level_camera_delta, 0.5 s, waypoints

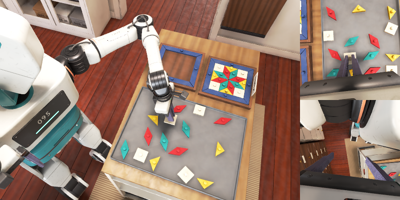R -384 710 122, 0 100 0, 56 0 83, 128. L 99 872 425, 25 97 -7, -25 0 -97, 13. Base. Camera 936, 1 86 50, 100 -1 0

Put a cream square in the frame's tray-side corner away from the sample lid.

R500500500 L487467650501501500495
